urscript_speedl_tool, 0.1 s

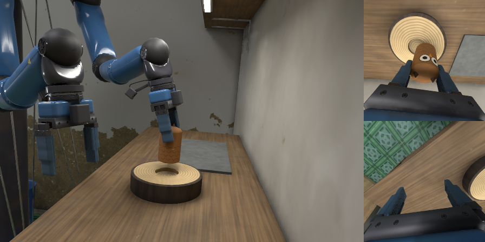R -205 192 543, 13 99 -7, 49 0 87, 94. L -15 168 748, 26 96 -7, 27 -1 96, 58. Base. Camera 309, 1 17 99, 100 -7 0

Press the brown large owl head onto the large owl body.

speedl(in_tool([0.000, 0.000, 0.000, 0.00, 0.00, 0.00]), a=5) # right
rq_move(0) # right
speedl(in_tool([0.001, -0.058, 0.031, 0.00, 0.00, 0.00]), a=5) # left
rq_move(124) # left
set_base([0.000, 0.000, 0.00])
